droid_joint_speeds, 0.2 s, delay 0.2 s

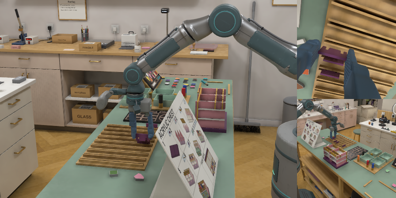R joints -6 52 76 -1 52 90, 695 72 931, 0 -1 -100, 99 12 0, 51. Torso joints 235. Base. Camera 203 1395 1522, 30 -91 -30, -95 -31 -1

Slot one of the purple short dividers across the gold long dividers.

[0.32, -0.32, 0.42, 0.00, -0.10, -0.32, 0.54, 0.000, 0.000, 0.000, 0.00]
